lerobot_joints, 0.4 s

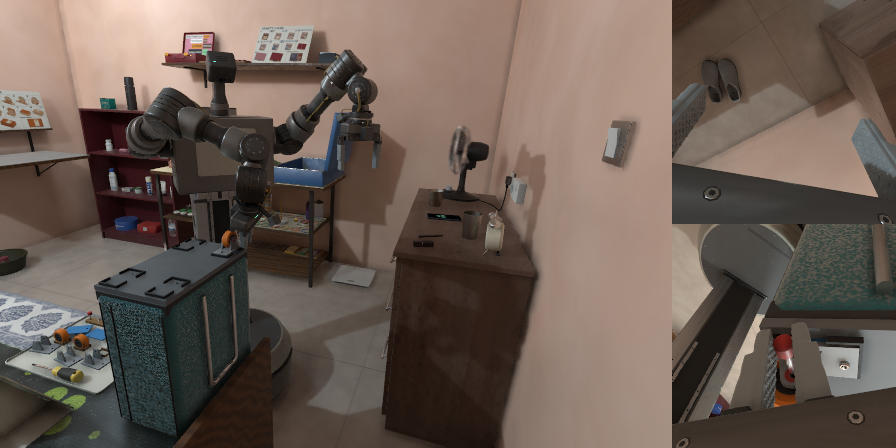R joints 109 -6 -128 68 -68 55 -67, 515 -45 918, -41 0 -91, 67 -68 -30, 14. L joints 138 22 -135 83 -74 46 140, 565 291 1128, 0 0 -100, 0 100 0, 110. Torso joints 673. Base. Camera 1456 -284 1293, -83 47 -32, 48 88 3
{"right_j1.pos": 108.6, "right_j2.pos": -5.8, "right_j3.pos": -127.6, "right_j4.pos": 68.1, "right_j5.pos": -68.4, "right_j6.pos": 54.7, "right_j7.pos": -67.3, "right_grip.pos": 12, "left_j1.pos": 138.2, "left_j2.pos": 21.9, "left_j3.pos": -134.8, "left_j4.pos": 83.0, "left_j5.pos": -74.5, "left_j6.pos": 46.1, "left_j7.pos": 139.6, "left_grip.pos": 100, "t1.pos": 673.4, "forward.pos": 0.0, "left.pos": 0.0, "turn_left.pos": 0.0}

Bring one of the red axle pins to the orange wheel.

{"right_j1.pos": 108.0, "right_j2.pos": -10.8, "right_j3.pos": -132.9, "right_j4.pos": 60.6, "right_j5.pos": -68.2, "right_j6.pos": 60.7, "right_j7.pos": -70.8, "right_grip.pos": 0, "left_j1.pos": 138.2, "left_j2.pos": 21.7, "left_j3.pos": -134.7, "left_j4.pos": 82.9, "left_j5.pos": -74.5, "left_j6.pos": 46.1, "left_j7.pos": 139.6, "left_grip.pos": 100, "t1.pos": 673.4, "forward.pos": -0.1, "left.pos": 0.0, "turn_left.pos": -0.1}
